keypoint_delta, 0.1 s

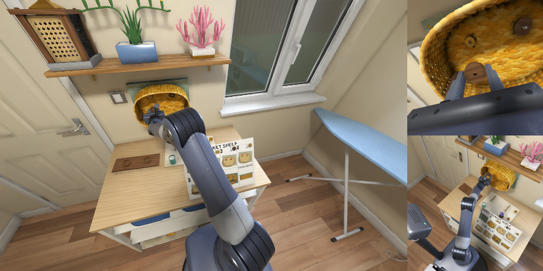R -305 451 715, -35 10 93, 94 0 35, 41. Base. Head -14 43. Camera 810, 0 68 73, 100 0 0

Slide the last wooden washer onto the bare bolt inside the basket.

R479486500524480513509480500 B500500500 E499500
